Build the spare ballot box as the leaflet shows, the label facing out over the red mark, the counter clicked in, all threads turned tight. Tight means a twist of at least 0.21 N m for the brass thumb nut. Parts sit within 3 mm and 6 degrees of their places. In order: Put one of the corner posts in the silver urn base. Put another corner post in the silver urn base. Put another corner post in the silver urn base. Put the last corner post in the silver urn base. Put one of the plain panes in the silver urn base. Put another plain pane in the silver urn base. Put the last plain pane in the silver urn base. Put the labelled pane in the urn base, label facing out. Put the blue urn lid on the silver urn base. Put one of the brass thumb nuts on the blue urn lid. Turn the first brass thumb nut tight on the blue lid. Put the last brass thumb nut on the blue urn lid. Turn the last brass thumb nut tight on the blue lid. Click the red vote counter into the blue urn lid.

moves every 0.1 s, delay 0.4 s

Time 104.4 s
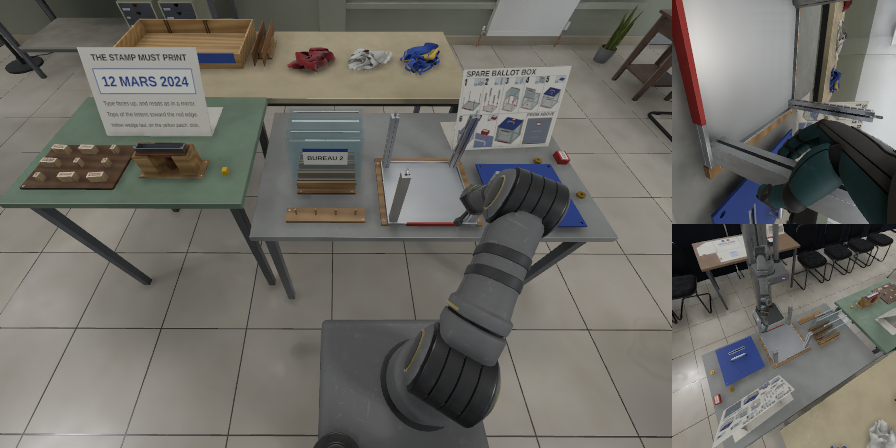C556 R614679389569572504486508599040t514514604i517566605m503566605e568583313 E500556

R491492499t499505500i501495500m500495500
R482483499
R472472499i500495500m500495500
R469464499t500504500i500495500m500495500
R473454499
R480446499499500500500t500499500i500499500m500501500
R489441499t501506499i500495499m500498500e458468485
R495441499499501500500t500501500i500499500m500499500e453474487
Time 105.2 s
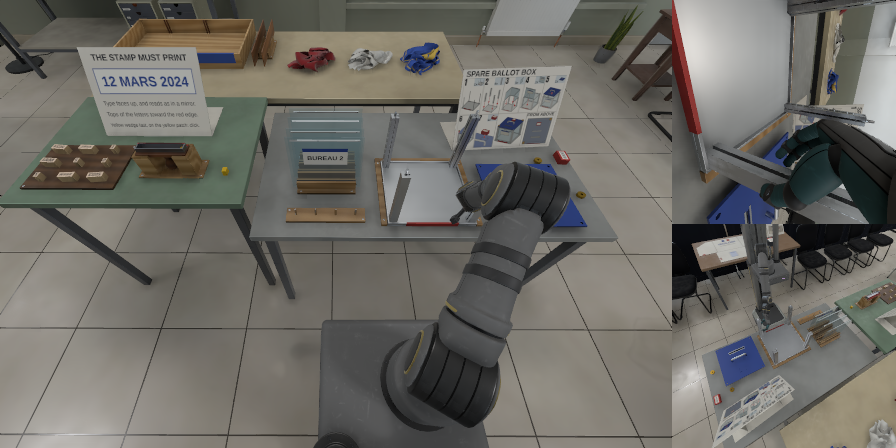C556 R609674389569572504485508599031t512517604i518562605m503561605e564578312 E500556

R498447500500502501500t500505499i500496499e472479485
R499457501t501514497i499491498m500495499e497483481
R499466500500503502500t500499501i500502500m500500501
R499470499500504503500m500501500
R497471500500506506500
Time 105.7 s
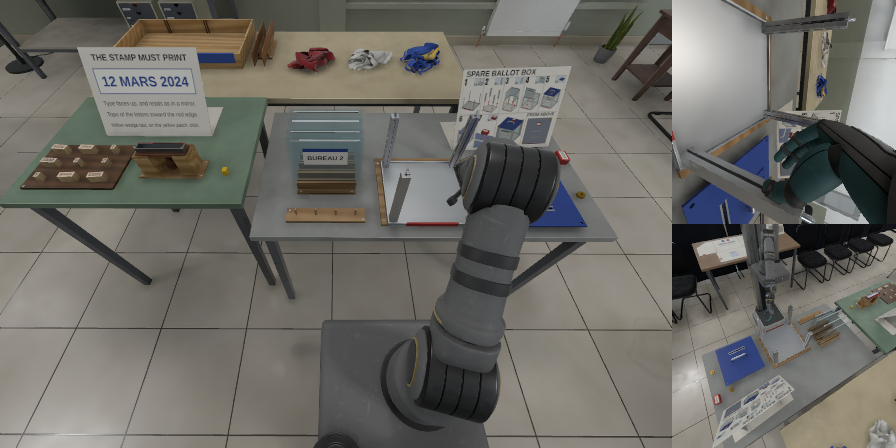C556 R601651388570572504485509598022t513522604i518556605m503558605e549564306 E500556

R495474499499508508500m500501500
R492483499498509511500
R488492500498510513500
R483498502499509515500
R479499504499508517500
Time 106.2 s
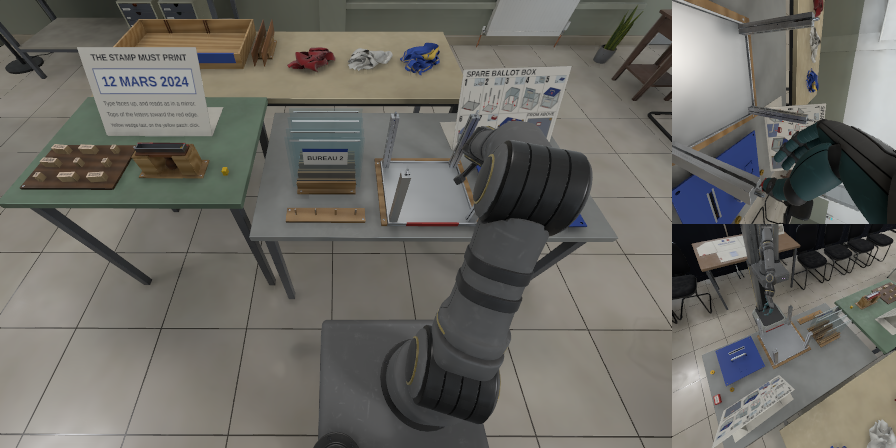C556 R600635388567574501490508599022t513522604i518557605m503557605e551558298 E500556

R473499506499505519500
R468499509500504520500
R463499513501502521500
R458499516502501523500
R452499519503499525500
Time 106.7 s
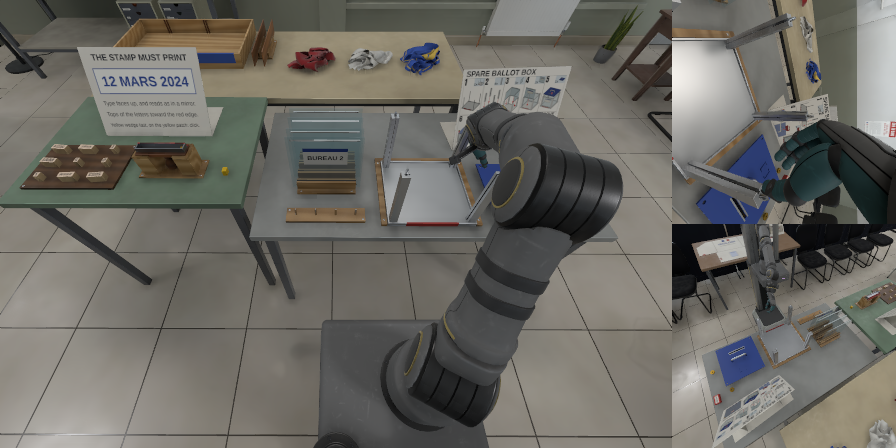C556 R593631388550586491502509600024t513521605i518558605m503558605e555557296 E500556

R445499523505498528500
R438500527506497531500
R434500529507497534500
R434498529508498535500
R440495527508500534500
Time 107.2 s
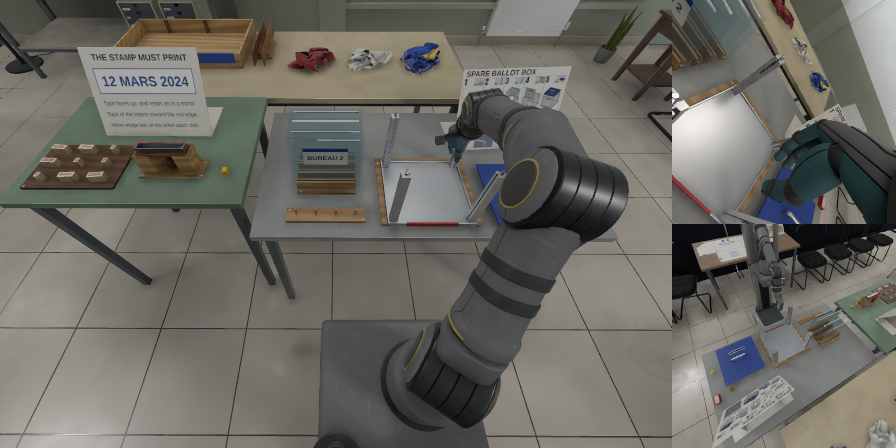C556 R576631393520598491502509600024t513521605i518558605m503558605e558560297 E500556

R452493522507501529500
R467492516505502523500
R480493510504501515500
R490495506502501509500
hold
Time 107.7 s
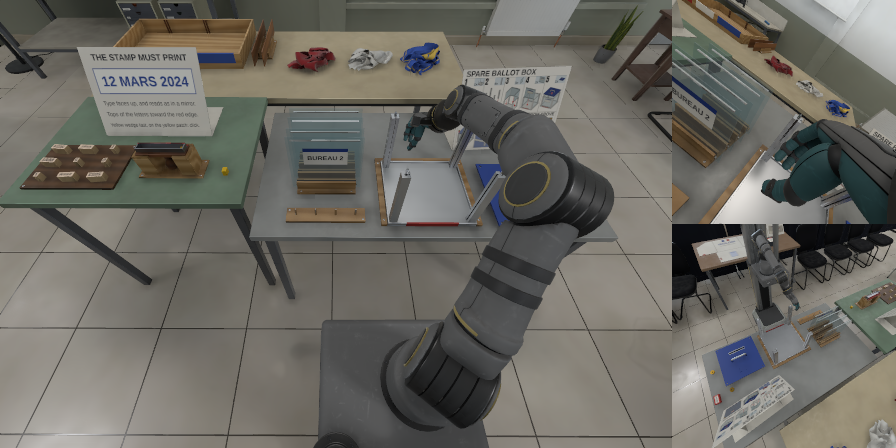C556 R546630405471596500497499600024t513521605i518558605m503558605e564567303 E500556

R498499501
hold
hold
hold
B501502500
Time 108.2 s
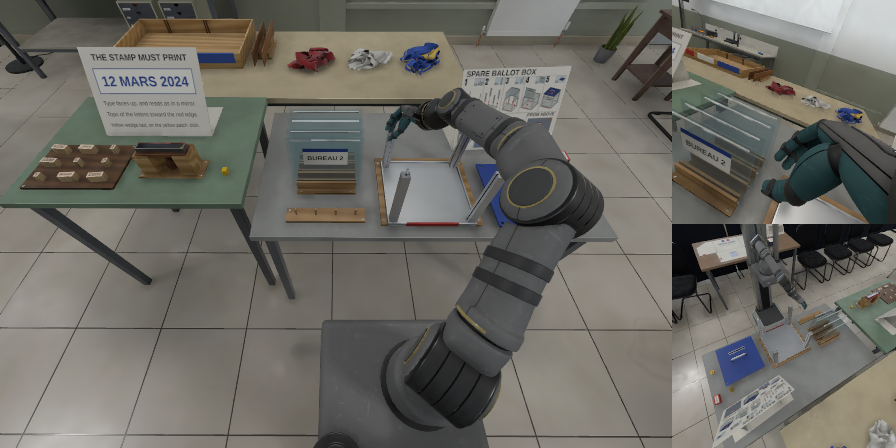C556 R536627410450587505499494600024t513521605i518558605m503558605e568572306 E500556

B505508500
R500500500 B513520500
R499501501500500500500 B522532500
B530543500
B534550500
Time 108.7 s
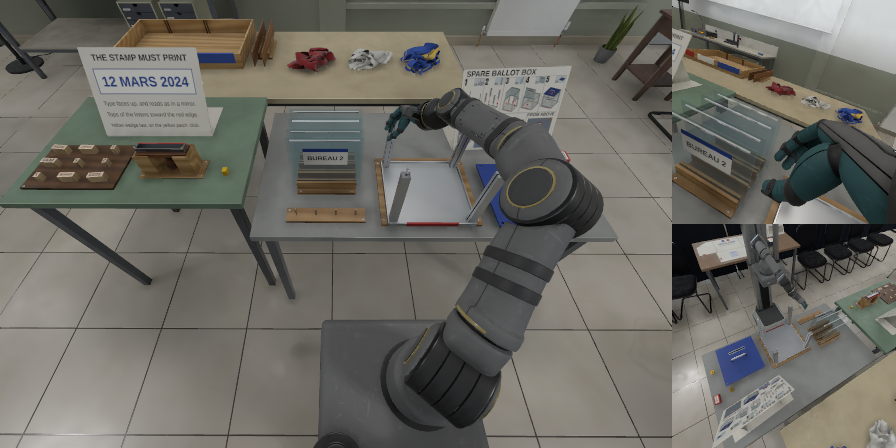C556 R535627410450587505499494600024t513521605i518558605m503558605e568572306 E500556

R499500501 B536554500
B536553500
B534549499
B529541499
B521531500
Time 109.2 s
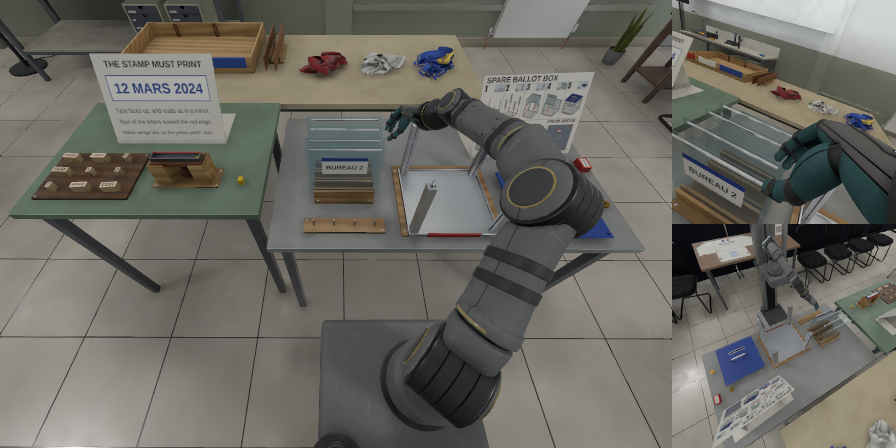C556 R535627410450586505499493600024t513521605i518558605m503558605e570572304 E500556

B512519500
hold
hold
hold
hold
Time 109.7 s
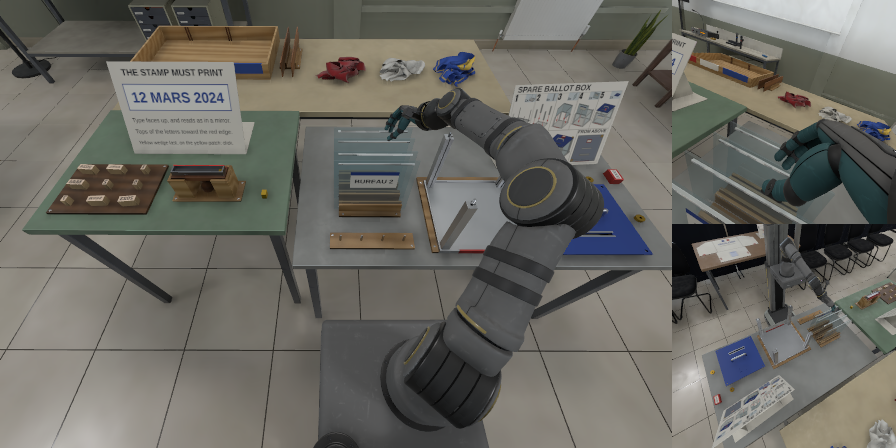C556 R536627410450587505499494600024t513521605i518558605m503558605e570572304 E500556

hold
R497511501
R494523502
R490538503
R488545503501500500500
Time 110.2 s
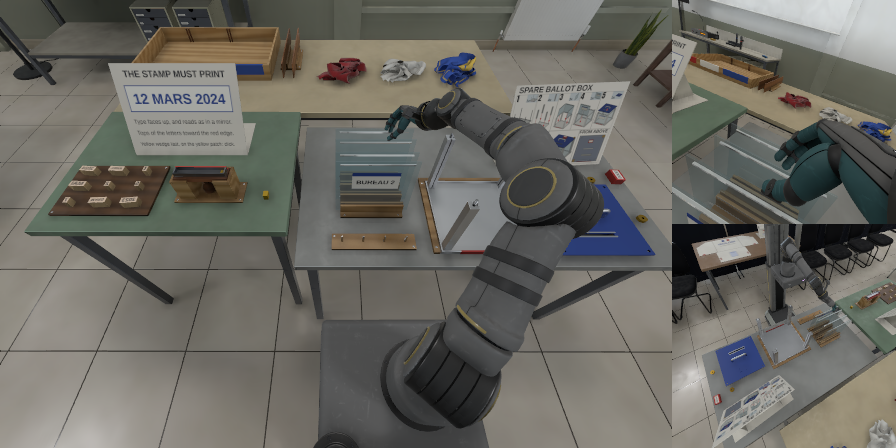C556 R536627410450587505499494600024t513521605i518558605m503558605e568572305 E500556

R489544502
R491538501
R494530501
R496525501
R498515501
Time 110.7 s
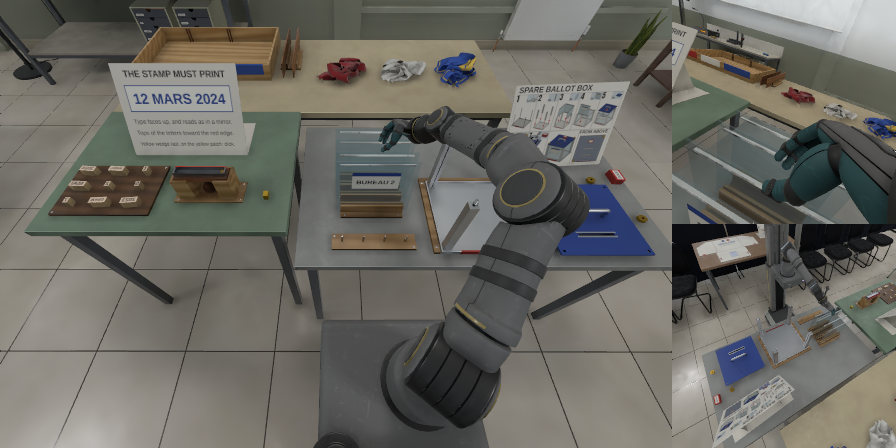C556 R532640411450586505499493600024t513521605i518558605m503558605e568576309 E500556

R499508500
hold
hold
R500499500
hold
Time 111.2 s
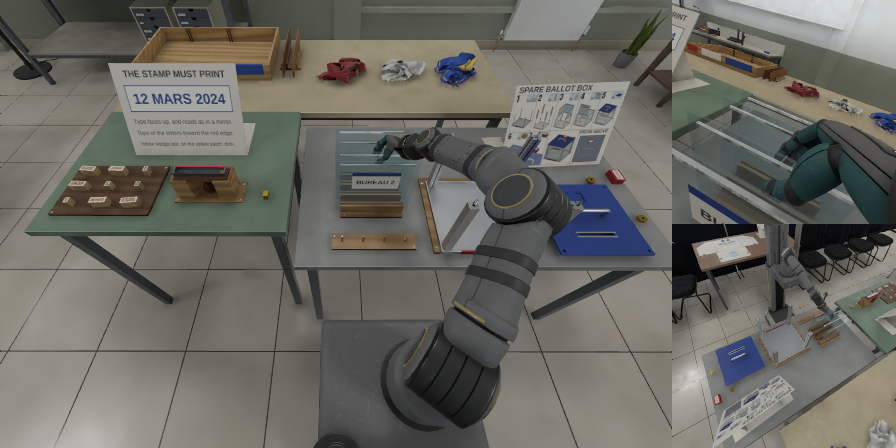C556 R530652412450586506499493600024t513521605i518558605m503558605e569583312 E500556

hold
hold
R500499500
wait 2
Rt500506500i500496500m500495500
hold
Rt500506500i500496500m500495500
Rt500506500i500496500m500495500
Rt500505500i500496500m500495500
Rt500505500i500496500m500495500
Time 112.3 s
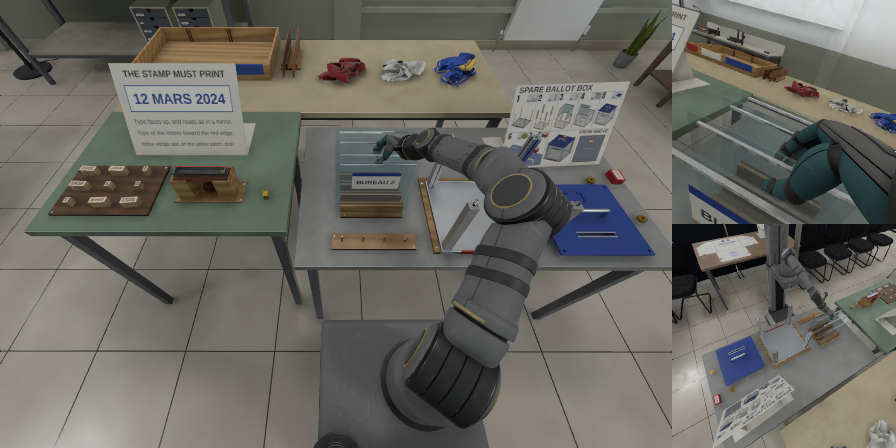C556 R529652412450586506499493600019t513524605i518556605m503555605e569583312 E500556

Rt500505500i500496500m500494500
Rt500506500i500496500m500494500
Rt500502499i500495500m500499499
Rt500501499i500495500
Rt500502499i500497500m500498499
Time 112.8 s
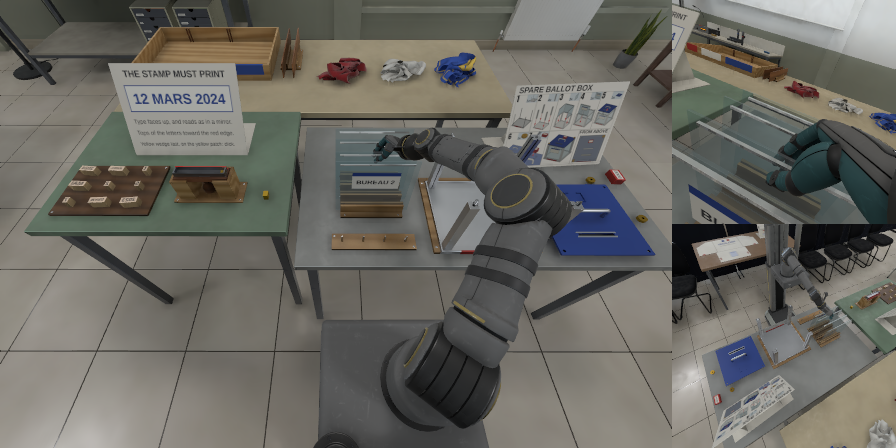C556 R529652412450586506499493600005t513532605i518550605m503548606e569583312 E500556

Rt500511497i499497498m501495499
Rt501519494i499493496m501493498
Rt502523491i499489495m501492497
Rm500491496
Rt502520491i499488495
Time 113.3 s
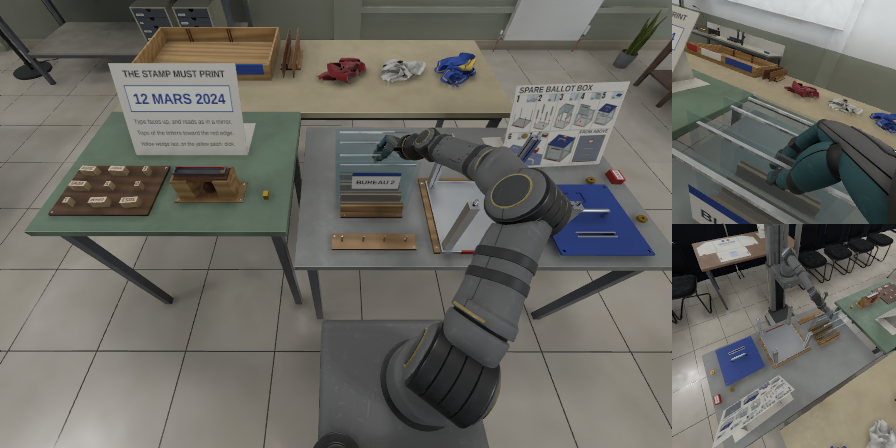C556 R529652412450586506499493600001t513532605i518546606m503546605e569583312 E500556

Rm500491495
hold
hold
hold
hold
hold
hold
Rt503520492
Rt504520492
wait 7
R501489499
R501477499
R500462499
R500456499
R500458499
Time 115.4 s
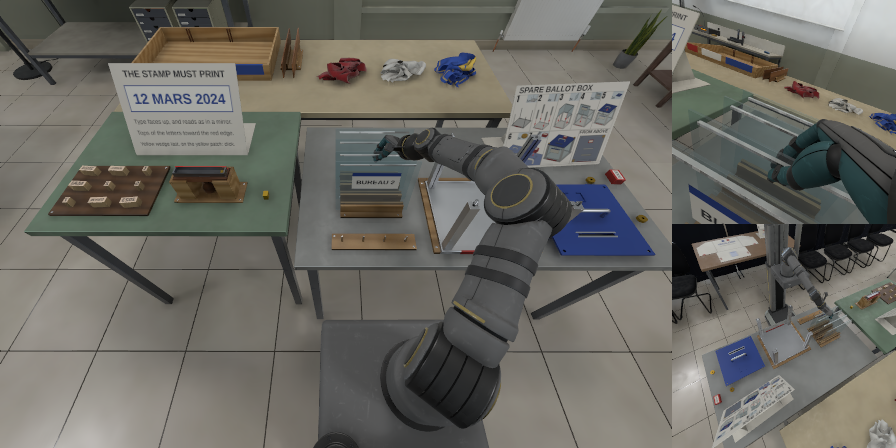C556 R529652412450586506499493600000t513535605i517546605m503546606e569583312 E500556

R501467499
R501480499
hold
R500497500
hold
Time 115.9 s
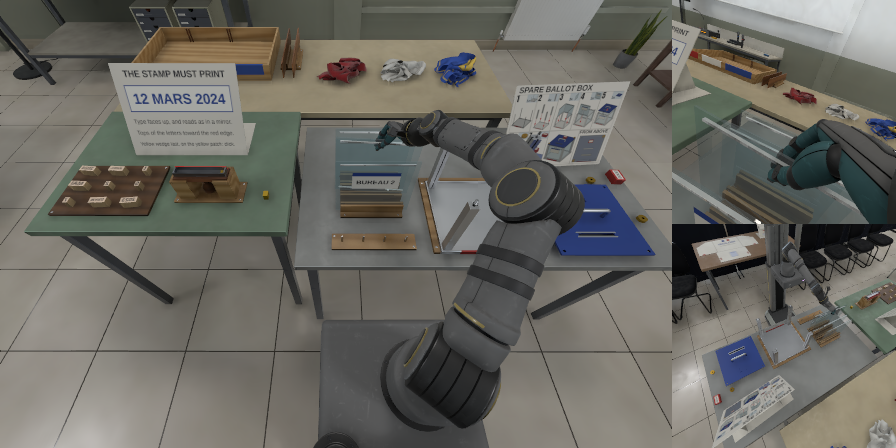C556 R529638411450587506499493600000t513535605i517546605m503545606e567576309 E500556

hold
R501496500
R501492500
R502484499
R504475499
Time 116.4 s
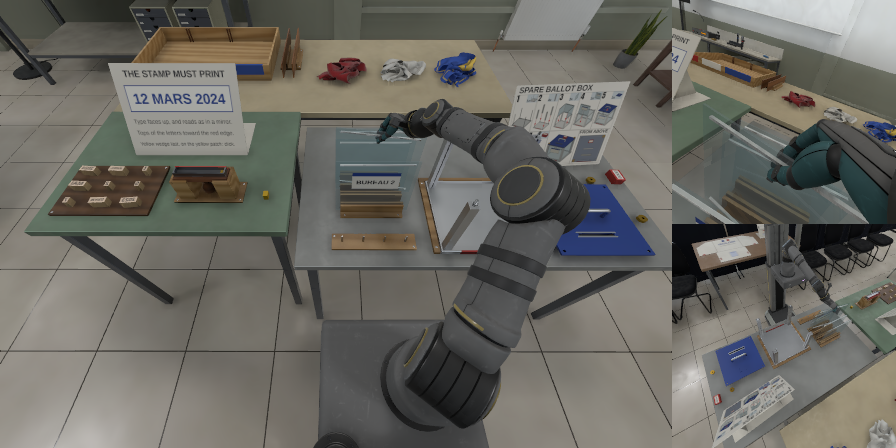C556 R529633411450586506499493600000t514535605i517546605m503544605e566574308 E500556

R506463499
R507452500
R507443500
R508438500
R509437499500501501500
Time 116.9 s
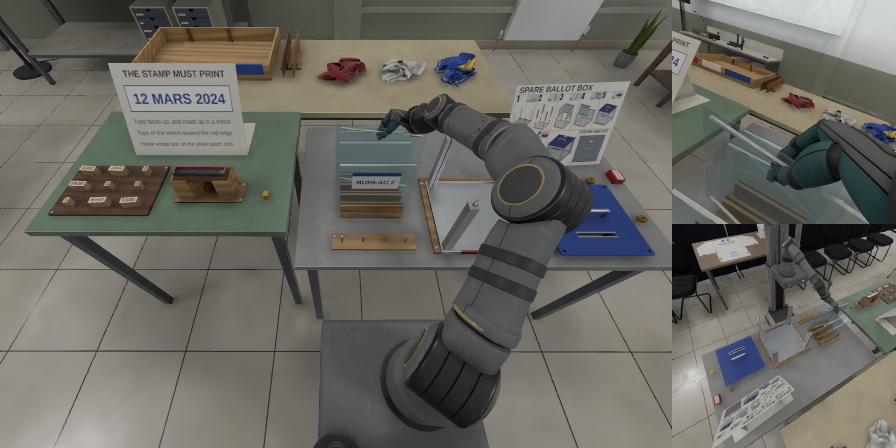C556 R530629411450587506499493600000t514535605i517546605m503544605e565572307 E500556

R511439498500502501500
R514445497500505501500
R518452496500508500500
R522464493500513500500
R525474491500516500500
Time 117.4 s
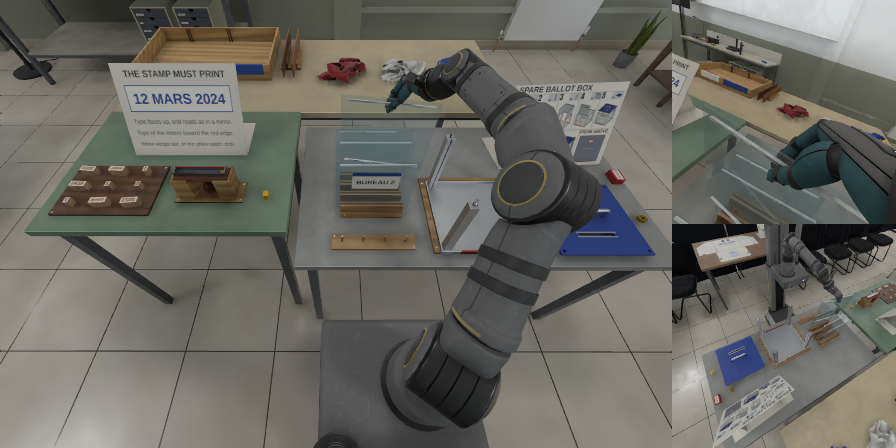C556 R533606411450586506499493600000t514535605i517546605m503544605e562566304 E500556

R527485490500519500500
R528491489500520500500
R529496489500522500500
R529498488500522500500
R529499489500523500500
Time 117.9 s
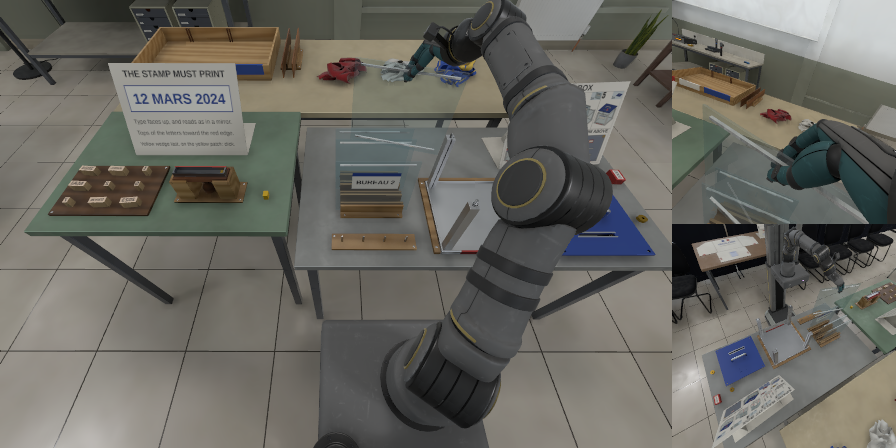C556 R541586409451586513514493599000t514535605i517546605m503544605e559561299 E500556

R529499489500522500500
R529499489501522500500
R529499489501522500500
R529499489500523500500
R528499489500523500500
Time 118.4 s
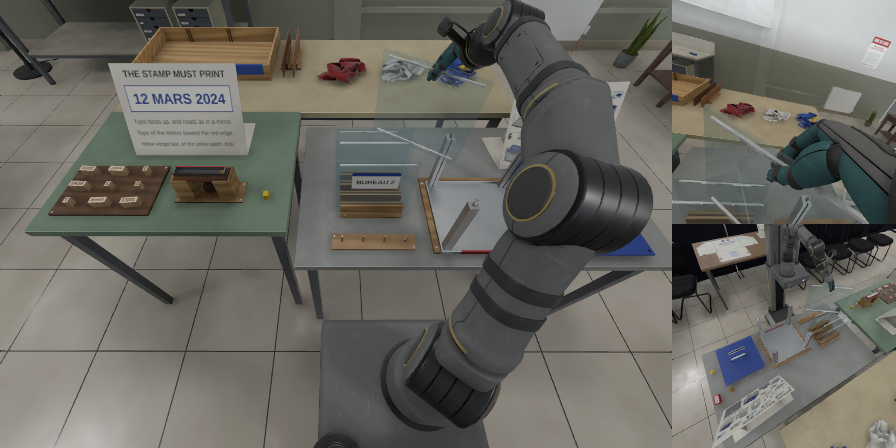C556 R554584405457586528544493589000t514535605i517546605m503544605e555554290 E500556

R528499489500522500500
R528499489500522500500
R529499489500522500500
R528499489500523500500
R528499490500522500500
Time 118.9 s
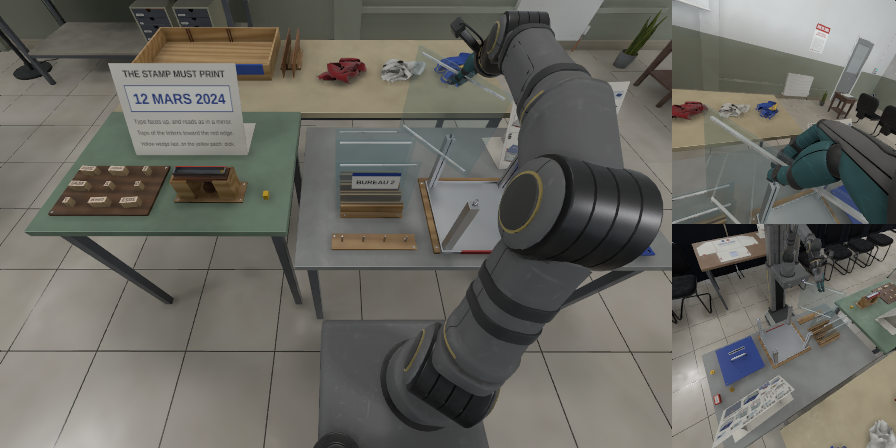C556 R567584401469585542572493569000t514535605i517546605m503544605e549550285 E500556

R526500490500521500500
R524503492500519500500
R520505493500517500500
R515506495500513500500
R512506496500509500500
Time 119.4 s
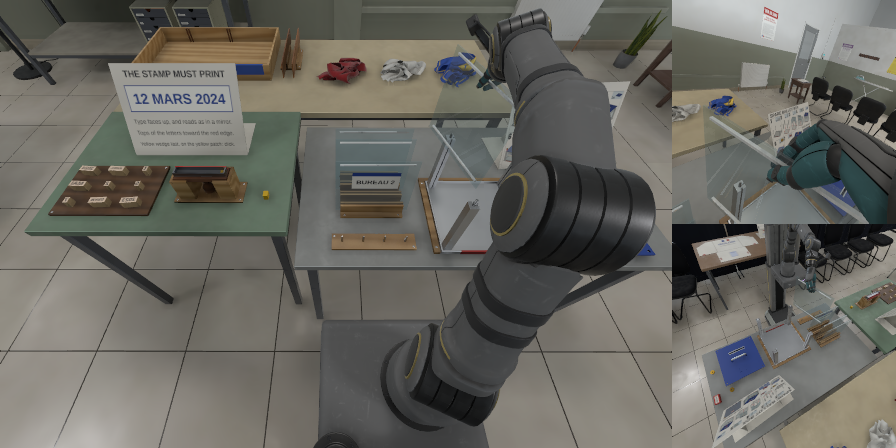C556 R579584396484585550591493541000t514535605i517546605m503544605e547549284 E500556

R507505497500505500500
R504503498
R501501499500501500500
hold
hold
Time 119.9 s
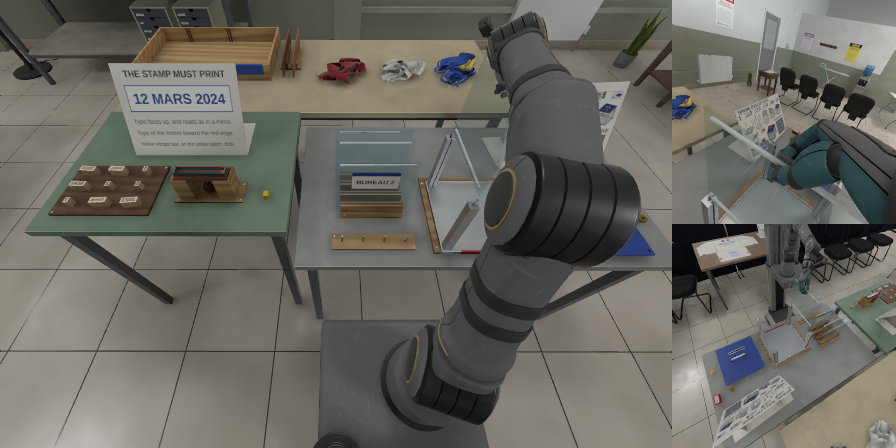C556 R588587394496585553598493519000t514535605i517546605m503544605e546550286 E500556

hold
hold
hold
R500499500501500500500
R500500501
